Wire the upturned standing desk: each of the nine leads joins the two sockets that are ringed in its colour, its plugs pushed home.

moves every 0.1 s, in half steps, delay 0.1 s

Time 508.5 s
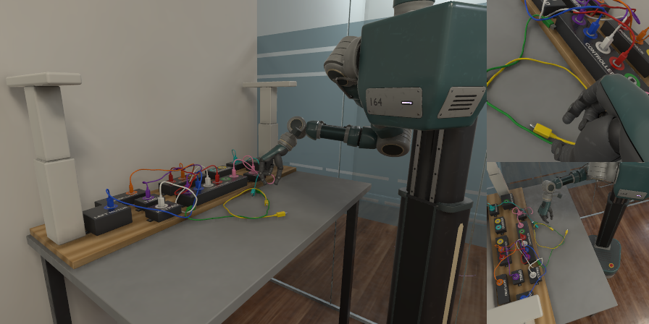C515 R521586507500596473400500501012t515528624i515566625m507543574r490540566l479539559e620544489

R499522497
R499508497
hold
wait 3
R497500498
R494500501
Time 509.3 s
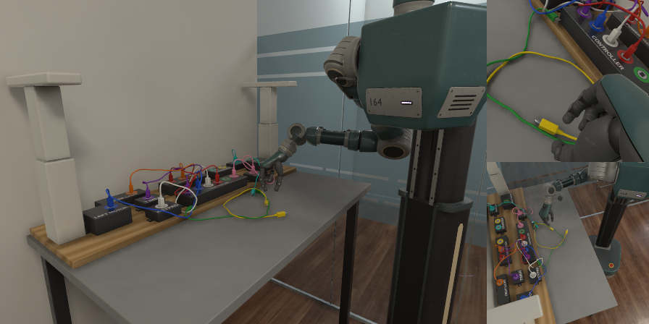C515 R521590507499596472400500501012t515528624i515566625m507543574r490540566l479539559e620545487

R494502501
hold
hold
R497502498498500499500
R492512497486500500500
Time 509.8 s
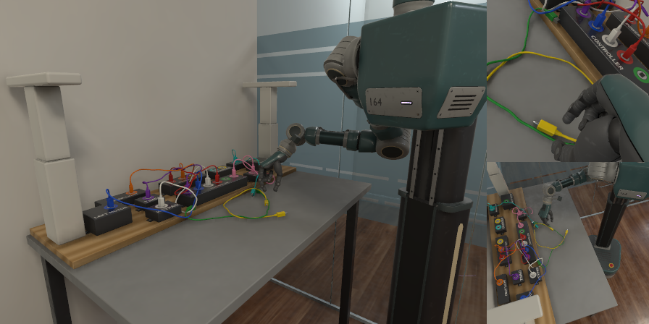C515 R520590507499596472400500501012t515528624i515566625m507543574r490540566l479539559e619546488

R488524496470500501500
R486532495463502501500
R485532494461502500500
R489532495461502500500
R492530497466500500500
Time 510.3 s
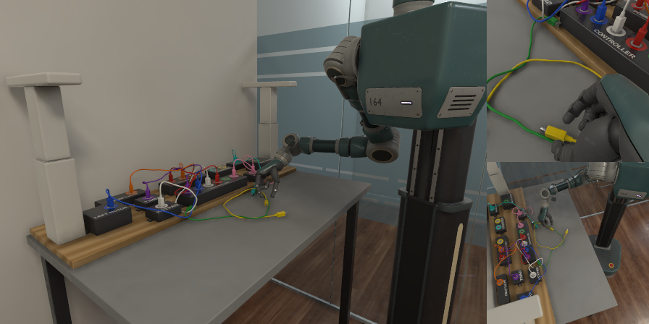C515 R517596506499585447400500502012t515528624i515566625m507543574r490540566l479539559e613549491

R497524498478500500500
R497514498
R499506497
hold
hold
R501500498t500504500i500496500
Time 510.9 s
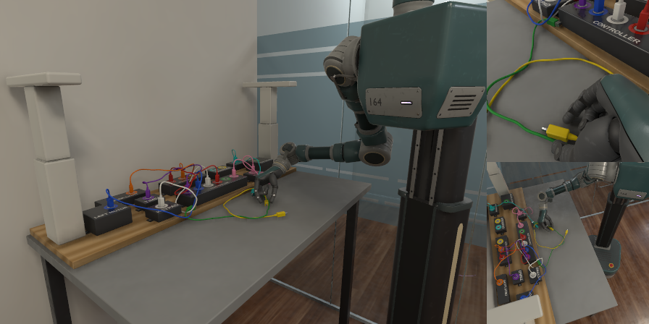C515 R517601505499577436400500502012t515528624i515566625m507543574r490540566l479539559e608552492

R504500498
R509500497t500501500i500499500
R511502498t501506499i501494499m500500499r500500499l500500499
R507506497t500501500i500498500m499500500r500500501l500500501
R502510497t501506498i501493498m500500499r500500499l500500499
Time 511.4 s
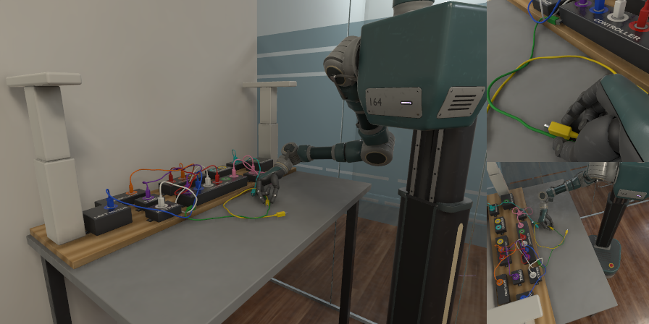C515 R518601505499577436400500502004t515533624i516561625m507543574r490540565l479539559e609552491

R499510497500500500500t499500500i500499500m500500501r500500501l500500501
Rt500506499i501495499m500500499r500500499l500501499
Rt500511497i501490497m500500497r500500497l501500497
Rt500513496i502488496l501501497
Rt499510497i501491497m500500497r500500497l501501497
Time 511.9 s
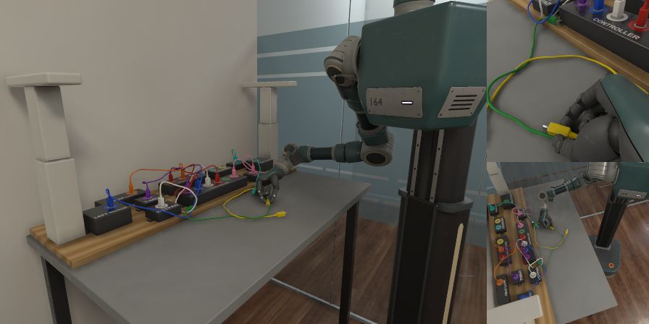C515 R518601506498577436400500502001t517535624i516558624m506543572r490540563l479539557e609552491

Rt499506498i500495498m500500497r500500497l501501498
Rt499504499i500497499m500500497l500500498
Rt499503500i500498500m500500497r500500497l500500498
Rt499502500r500501498l500501498
Ri499499500m500501499l500501500
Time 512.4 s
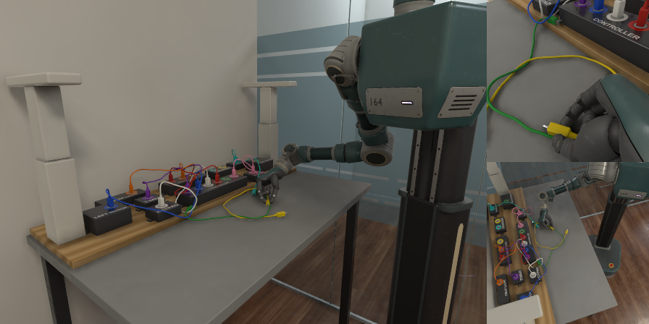C515 R518601506498577436400500502001t517535624i516558624m507543568r490540560l479540554e609552491

Rm500501500r500501501l500500501
Rt498501500m500500502r500500502l500499502
R502506497i499500500m500500503r500500503l500499502
R502504497l501499502
Rt498501500m500500502r500500502
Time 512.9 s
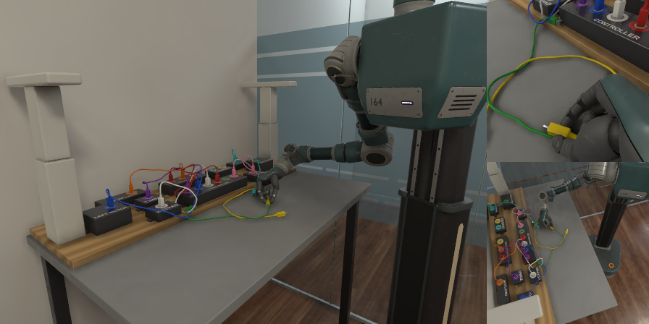C515 R518601505498577436400500502002t517534624i516558625m507544568r490541561l478540555e609552491

Ri500500501m500500502l500500502
Rr500499502
Rm500500502l500500501
R501504496i500499500
Rt499505499i500497499
Rt499509498i501493498m500500499r500501499
Rt500514496i502488496m500500497r500500497l500500498
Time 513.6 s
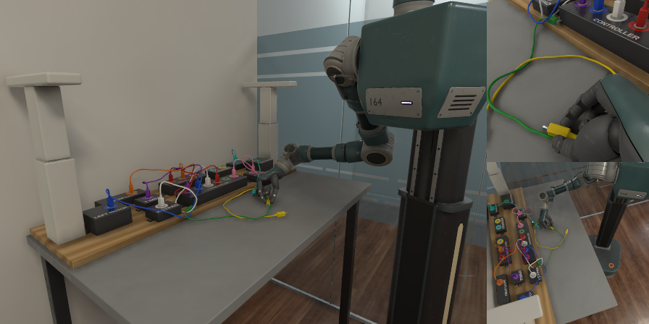C515 R518601506498577436400500502002t516534625i516559625m507544572r490540564l479539558e609552491

Rt500515495i502486495
R499502497m500500497r500500497l501501498
R499496497m500500497r500500497l501501498
R499486497m500500497l501501498
R499468497t500512496i502488496m500500497r499501497l500500498
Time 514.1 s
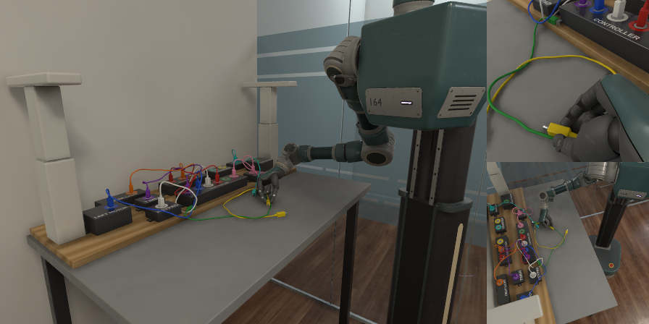C515 R519601505499577436400500502001t516535624i516558625m507544567r491540559l479540554e609552491

R498454499t500508498i501492498m500500497l500500498
R498438499t500506498i501494498l500501498
R498434499r500501500l500501499
R497458498m500500501
Rr500501501l500500501
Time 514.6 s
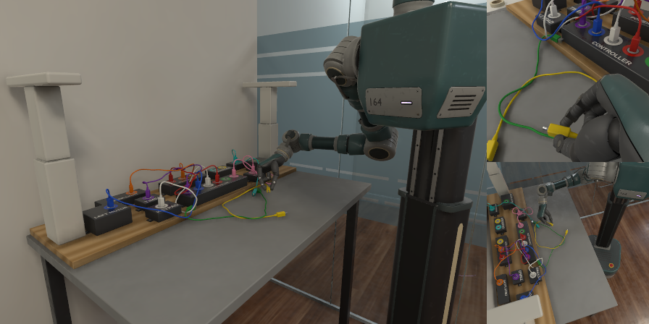C515 R519587505499577436400500502001t515535624i516559625m507544564r490542557l478541552e612548493

R499498497
hold
R499500497
R499498497
R499486497
R497474498
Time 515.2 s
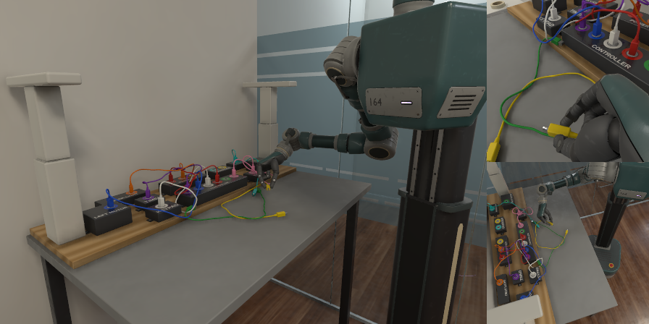C515 R519586505499577436400500502001t515535624i516559625m507544565r490542558l478541553e613547494

R487466494502496504500
R478462487503492509500
R462458478504484515500
R446458472505476521500
R435458467507472525500
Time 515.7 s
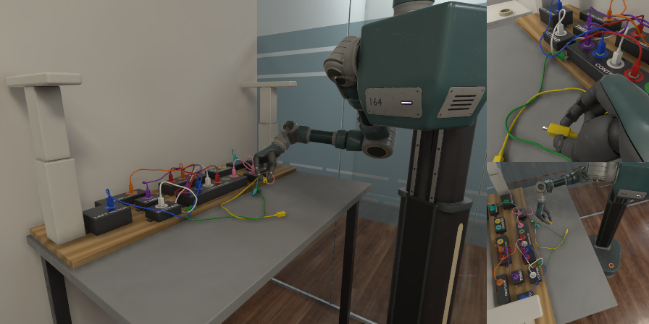C515 R516579504498578437400496498001t515535624i516559625m507544565r490542558l478541553e611547497

R435460464511472527500
R436460463511472527500
R436462463511472527500
R435466464512474528500
R436470465513474526500
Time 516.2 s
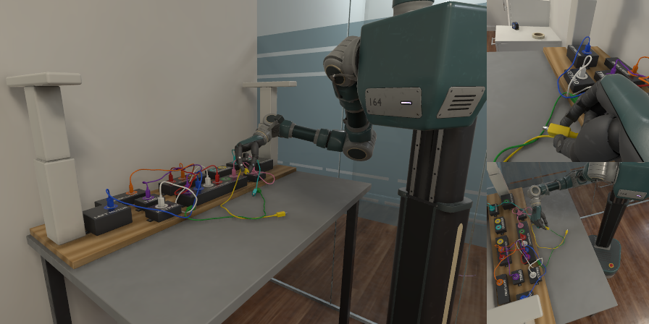C515 R498567495495582444409473470001t515535624i516559625m507544565r490542558l478541553e597550503

R437472464513474526500t500507498i501492498
R444476468512478525500i501493498
R468486480507486517500
R491494492
hold
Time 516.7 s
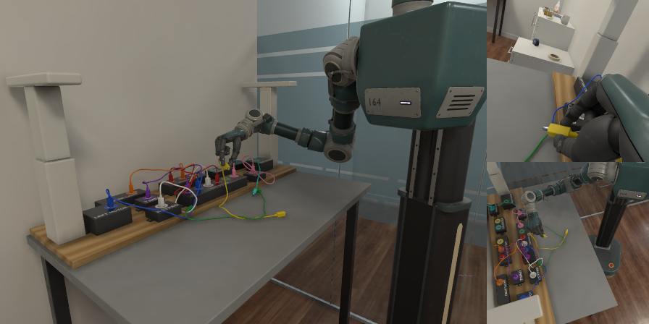C515 R483561488487586451424460449001t515535624i516559626m507544565r490542558l478541553e583552507

hold
R501500498
hold
B500497495
B499491482
B498482464
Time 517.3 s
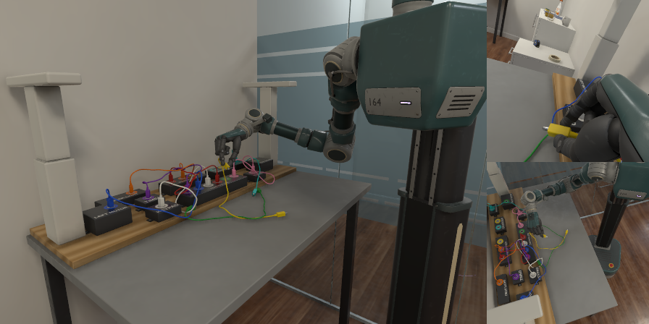C515 R484561488487586451424459449001t515535624i516559626m507544565r490542558l478541553e583552507

B497474448
B496469437
B495466431
R502498497 B495466431
B496469438
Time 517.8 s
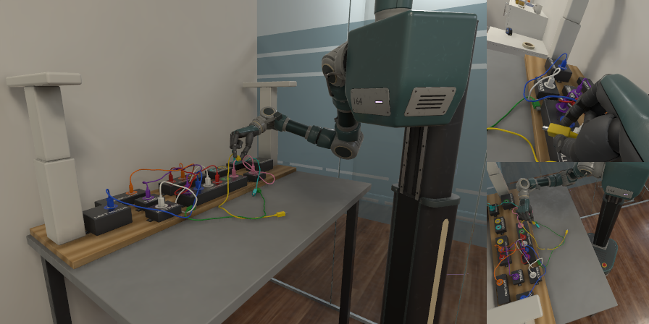C515 R495561522478586454416459464001t515535624i516559626m507544565r490542558l478541553e596552521

B497475449
B498483464
B499492482
hold
hold
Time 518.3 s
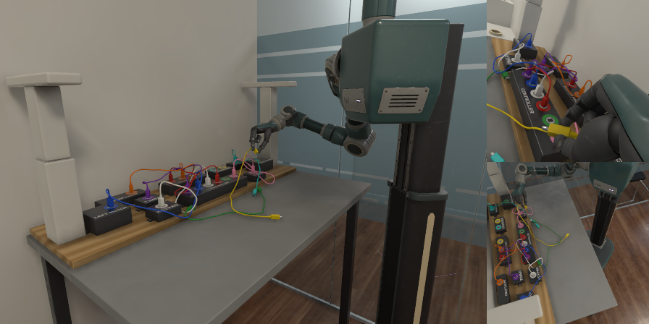C515 R511561549471586458411459479001t515535624i516559626m507544565r490542558l478541553e610552531

hold
hold
hold
hold
hold
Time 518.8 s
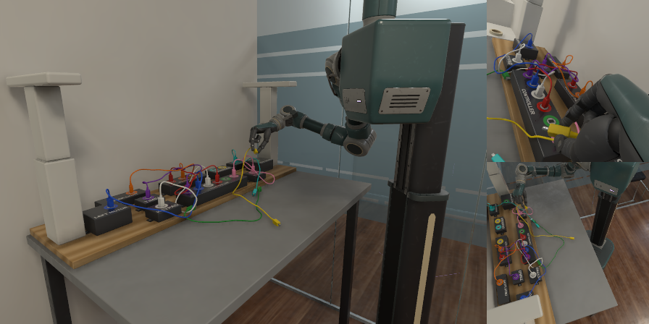C515 R510561548471586458411459478001t515535624i516559626m507544565r490542558l478541553e609552531

hold
R472492498510492510500
R446484497520482516500
R431482494525478520500
R432484492525476520500t501507498
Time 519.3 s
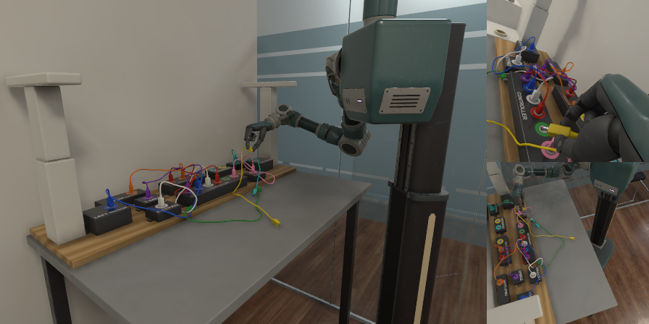C515 R503559548467587464417455467001t515535624i516559626m507544565r490542558l478541553e605553534

R435486492527476521500
R437488493527478521500
R437492493527480521500t501509498i501491497m500500499r500500499l501500499
R440496492528480522500t502510497i502490496
R441500493528480522500t502511497i502488496m500501498r500501498l500500499
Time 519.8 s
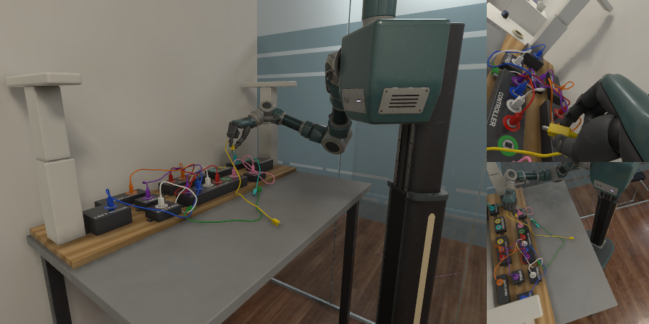C515 R487557547458588476433453443001t515535624i516559626m507544565r490542558l478541553e591552540

R443502494527480521500t501513496i502487496l500500499
R443504497528480519500t501512496i502489496
R442506499530480521500t500507498i501493498
R445508498530482521500i501494498m500500501r500500501
R447512500531482519500t500506498l500500501
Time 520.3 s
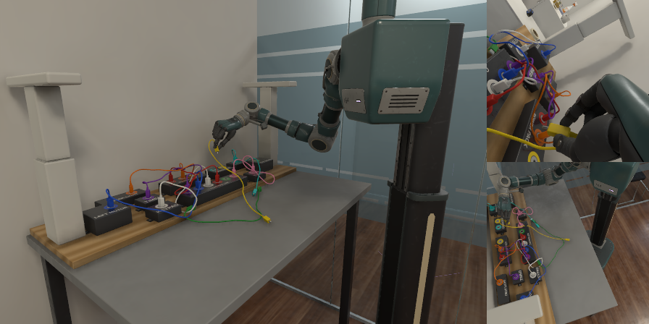C515 R471558547446583490453460421002t516535624i516558625m507545563r490543556l478541551e578550544

R448516501532482520500i501493498m500499502r500499501
R449516503532482520500r500499501
R451520505531484519500
R451522505531484519500
R454526507532486517500
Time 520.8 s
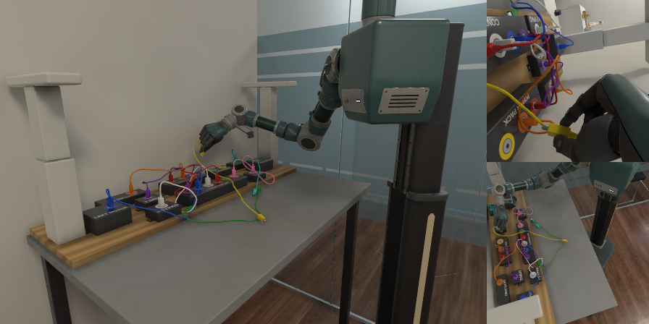C515 R455562549431573503474480406002t515535624i516559626m507544565r490542558l478541552e567549544

R458530508530488516500
R472544505522490510500
R483556500514494507500
R494554498507496505500
R501542498
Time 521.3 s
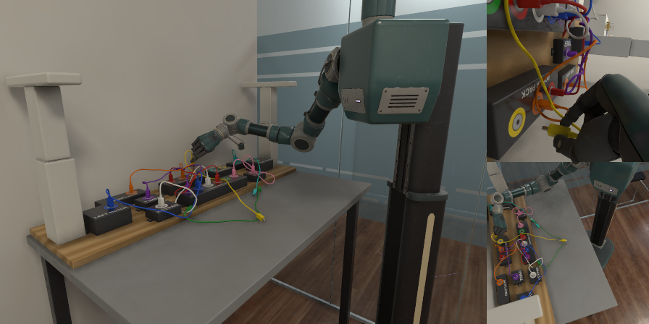C515 R445573551423563511484497401002t515535624i516559626m507544565r490542558l478541552e559550542

R503520499
hold
R502498497
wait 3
R504498498
R507496497
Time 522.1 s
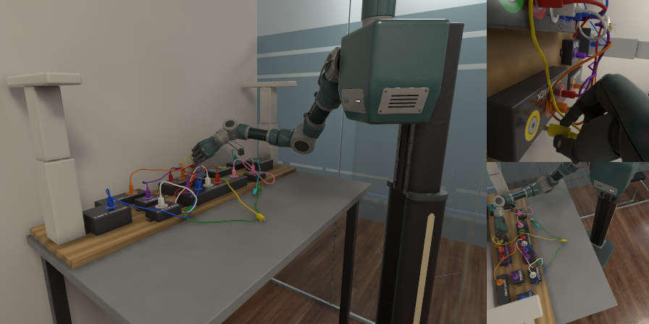C515 R445577552423563511484497401002t515535624i516559626m507544565r490542558l478541552e559551540

hold
hold
hold
R510502500498500506500
R518508503498500510500
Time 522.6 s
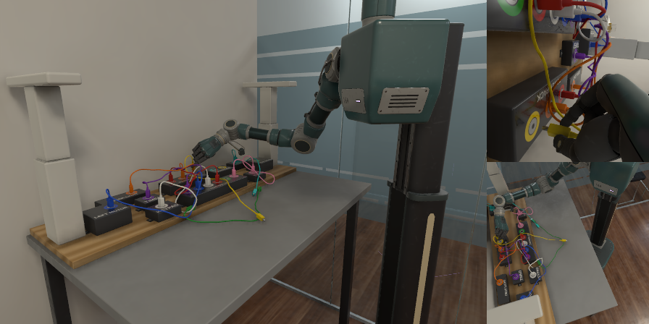C515 R446577551423563511484497401002t515535624i516559626m507544565r490542558l478541552e559551540

R516512501499500509500
R507510500
R498508496
R495506497
R495504497
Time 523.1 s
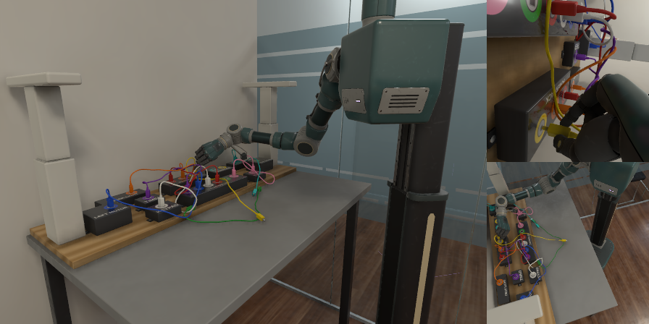C515 R448580552420559510484495401002t515535624i516559626m507544565r490542558l478541552e562553538

R495502497
R496502495
R498502496
R501502498
R504502501
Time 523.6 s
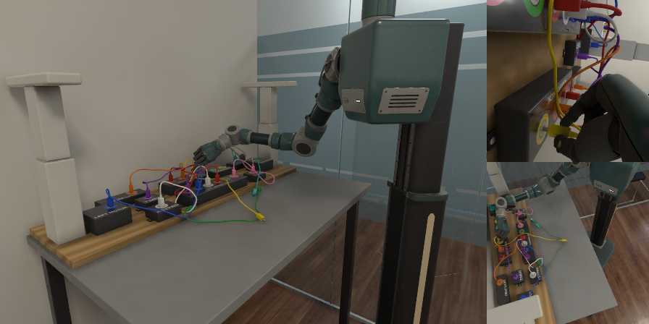C515 R446581552420559510484495401001t515535624i516559626m507544565r490542558l478541552e560553538

R506504499
R504504501t502507498i501492497
Rt502509498i501491497
Rt503510498i502490497m499501499r500501499
Rt503511497i502488496m499501498l501500499
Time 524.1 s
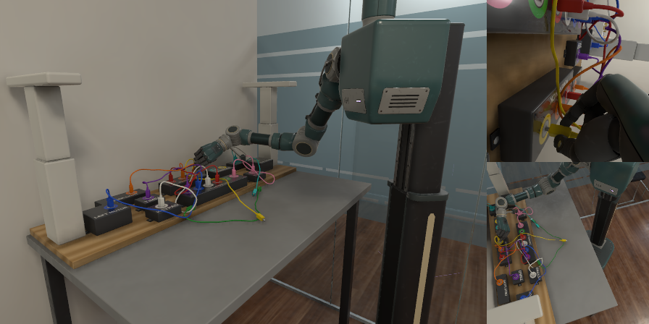C515 R447582552420559510484495401001t515535624i516558625m507544565r490542558l478541552e560553538

Rt503512496i502487495r499501498
R503502499t503517494i503482493m500500499r499500499
R502508501500496500500t504528488i505472487m500499500
R503512502500488500500t506536482i508465481
R504516505500480500500i507465480
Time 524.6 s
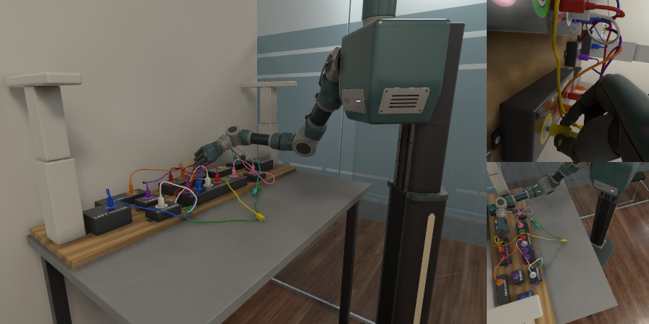C515 R447582552419559508486495401000t515536624i516558625m506545564r489543556l478541551e560553538

R503518507501472498500m500501499
R500518507499464497500
R500516507499460497500
R500516507499460497500
R501516506501462498500
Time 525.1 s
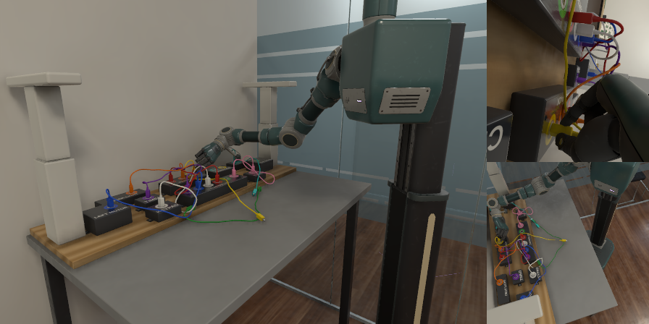C515 R446584553420558485515495401000t514538624i516559625m506545563r489543556l478541551e548546541

R503514502501474498500
hold
hold
hold
R505518496502516497500
